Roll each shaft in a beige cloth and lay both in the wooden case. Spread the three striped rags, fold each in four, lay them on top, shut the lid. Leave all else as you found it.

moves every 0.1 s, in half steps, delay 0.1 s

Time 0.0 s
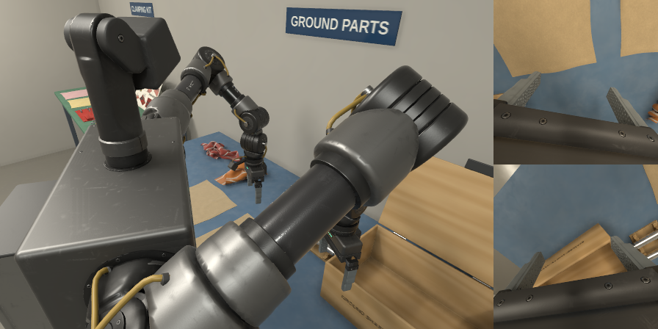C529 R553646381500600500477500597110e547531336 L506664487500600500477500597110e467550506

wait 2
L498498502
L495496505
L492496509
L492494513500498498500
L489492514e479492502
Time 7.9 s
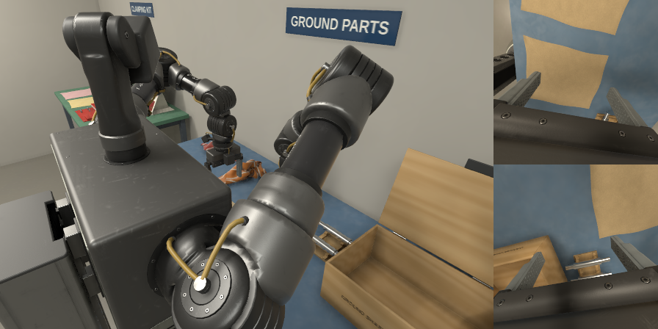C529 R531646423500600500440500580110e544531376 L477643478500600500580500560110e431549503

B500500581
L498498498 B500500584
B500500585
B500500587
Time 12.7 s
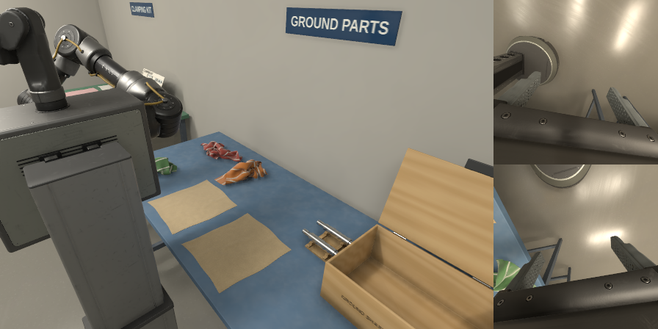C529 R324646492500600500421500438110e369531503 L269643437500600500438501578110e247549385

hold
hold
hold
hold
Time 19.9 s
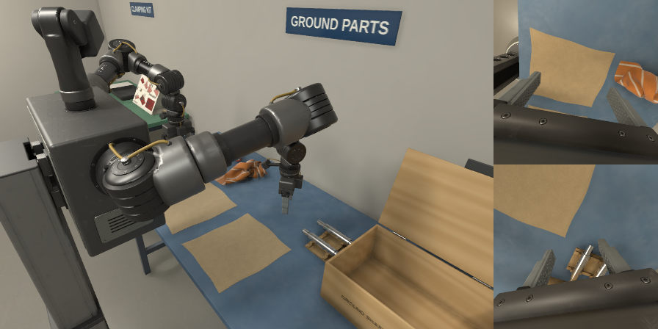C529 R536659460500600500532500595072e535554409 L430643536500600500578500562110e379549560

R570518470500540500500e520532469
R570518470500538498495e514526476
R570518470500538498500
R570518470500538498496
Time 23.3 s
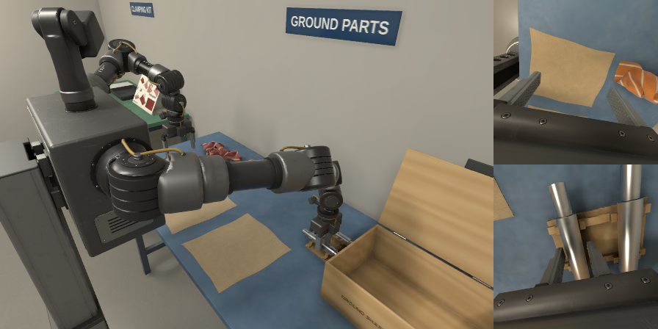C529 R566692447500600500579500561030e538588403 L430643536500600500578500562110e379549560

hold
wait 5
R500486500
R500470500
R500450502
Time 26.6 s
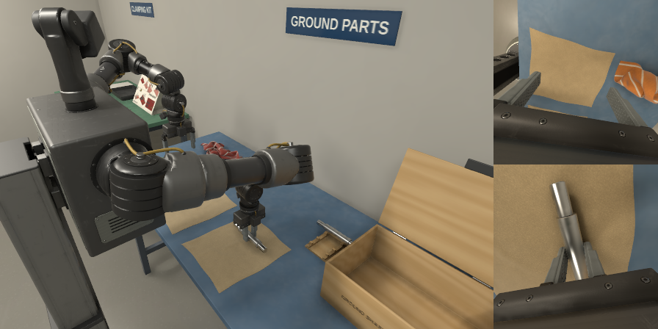C529 R502695461500600500579500561027e530593418 L430643537500600500578500562110e379549560

R500498500
R500500500
hold
hold
hold
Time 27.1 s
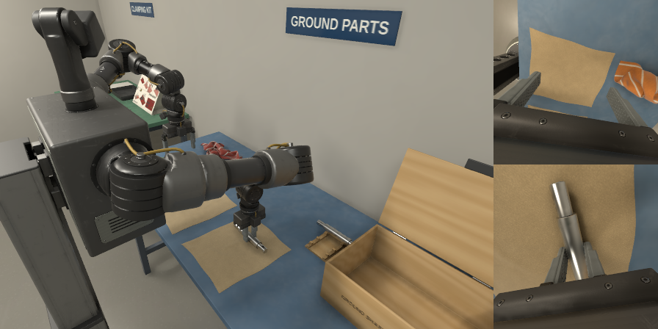C529 R502696461500600500579500561027e529593418 L430643537500600500578500562110e379549560

R498500500
R500502500
hold
R500500498
hold
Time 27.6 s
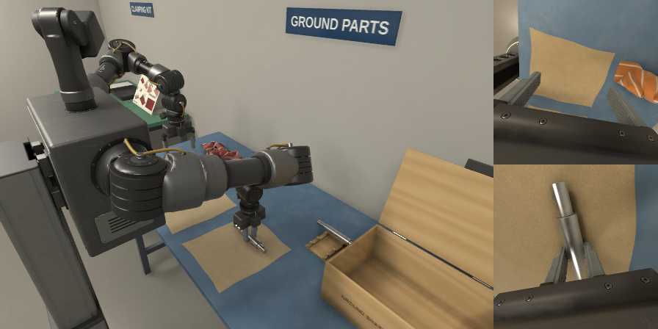C529 R502696461500600500579500561027e529593418 L430643536500600500578500562110e379549560

hold
R500500500500500500508
hold
R498504500500500500510
R500504498500500500505
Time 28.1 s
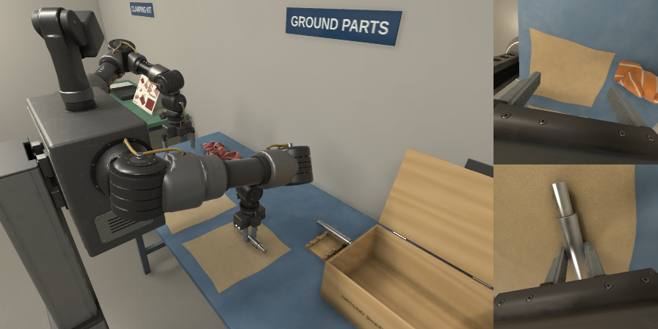C529 R502696461500600500579500561035e529593418 L430643536500600500578500562110e379549560

R500502498
hold
R498500500500500500507
hold
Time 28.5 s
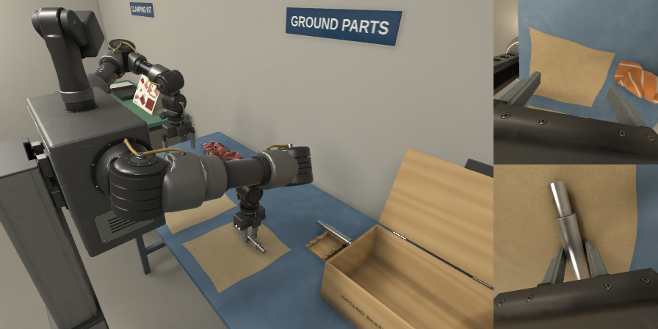C529 R502697460500600500579500561033e529594418 L430643536500600500578500562110e379549560

hold
hold
R500500500500500500504
hold
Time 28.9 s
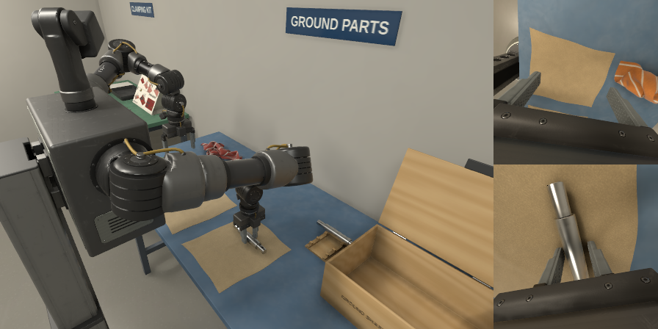C529 R502697461500600500579500561044e529594418 L430643536500600500578500562110e379549560

R500492500
R502478500
R502464498
R502452498
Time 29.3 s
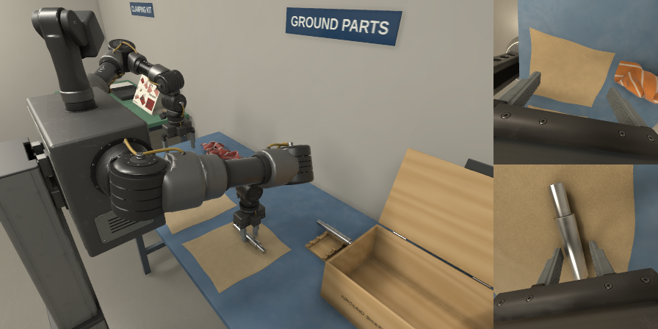C529 R502694461500600500580500561044e530593418 L430643536500600500578500562110e379549560

R502450500
R504456501
R502472498
R502486500
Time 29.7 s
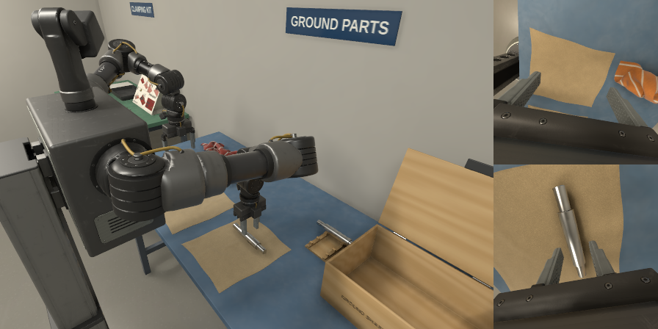C529 R502685460500600500579500561044e531586417 L430643536500600500578500562110e379549560

hold
hold
hold
R513500494 L512506492500500500496
R531502487500500500496 L527512483500500500489
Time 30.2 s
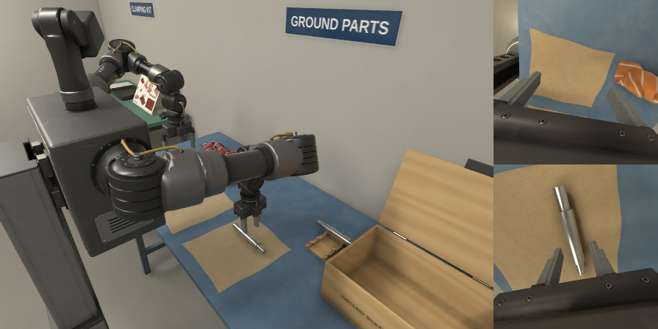C529 R503684461500600500579500561044e532585417 L430643536500600500578500562110e379549560

R554504481e520488469 L546520472
R569508476500500500492 L562526462500500500486
R585508470 L575534455
R589510469502500500496 L584540448500502500490
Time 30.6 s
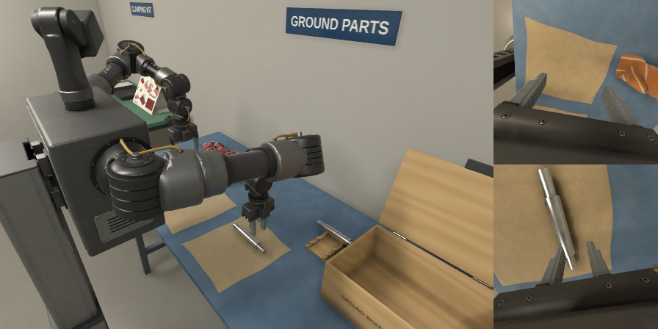C529 R512685457500600499579500561036e535584412 L437647532500600500578500562089e390550559

R582512472 L589542445e612524467
R567518475500500500500 L591542443500502498489e609526460
R541528485 L591540445e604530454
R519538493 L589542445500500500490e598534450
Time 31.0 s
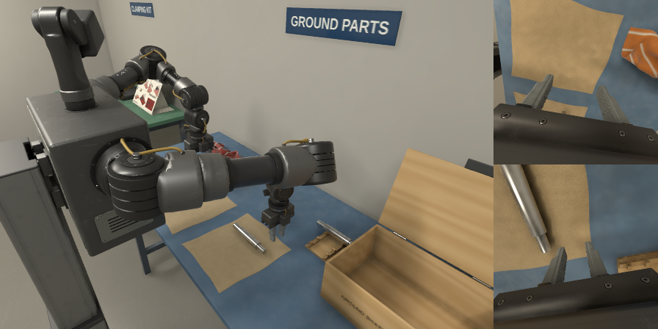C529 R528688452500600500579500561032e539584403 L455655521500600500579500561068e412555552

R506542499 L591542445e595534444
R502538498 L591542445500500498491
R500526500 L591546443
R498516500 L587548444500502498492
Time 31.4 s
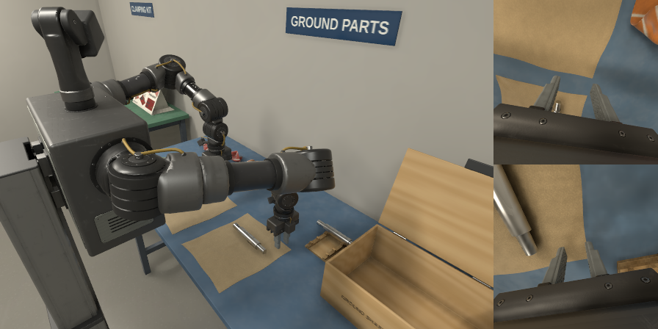C529 R531695451500600500579500561032e538589403 L473664510499600500579501561049e432562541

R500508500 L581558445
L575564446500500498494
R500502500 L568568449
L561562456500500498497e549550430
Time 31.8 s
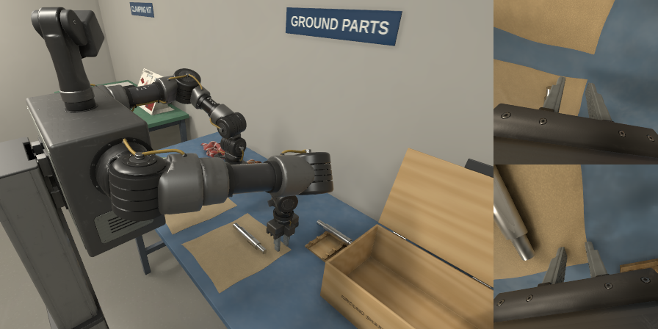C529 R530698451500600500579500561032e538591403 L489675499500600500579500561035e446573528

L546556468
L532550479
L516550489
L507548497
